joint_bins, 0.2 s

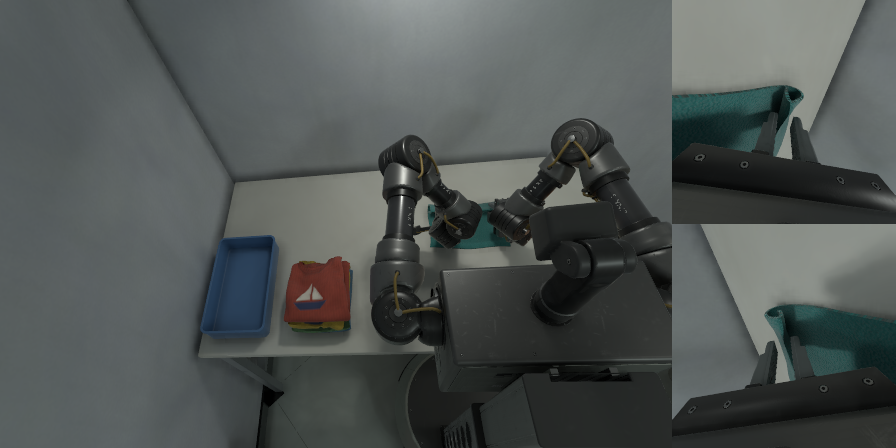R joints 103 -9 -136 123 -76 -55 140, 527 -82 33, 77 7 -63, -63 1 -77, 20. L joints 101 -3 -132 123 -76 -57 132, 531 82 34, 77 -10 -63, 63 -1 77, 20. Torso joints 635. Base. Camera -182 278 1074, 55 13 -83, 1 -99 -14

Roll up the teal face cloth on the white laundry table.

134 138 138 133 138 140 109 47 138 129 129 134 143 141 119 46 126 128 128 128
